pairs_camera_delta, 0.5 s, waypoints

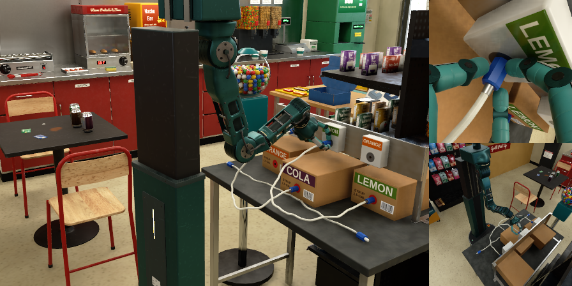R 436 -7 1763, 76 45 47, 59 -18 -79, 27, tips 0 -22 149, 13 7 153, -24 14 151. Base. Camera 739, 0 -95 -31

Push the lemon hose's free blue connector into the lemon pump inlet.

position x=-16 y=-19 z=-13 rotation rx=+0.1 ry=-0.4 rz=-0.4 grip=+30 thumb thumb_x=+0 thumb_y=-12 thumb_z=+4 index index_x=+25 index_y=+15 index_z=-2 middle middle_x=-6 middle_y=+3 middle_z=+2 | base forward=+0 left=+0 turn_left=+0.0
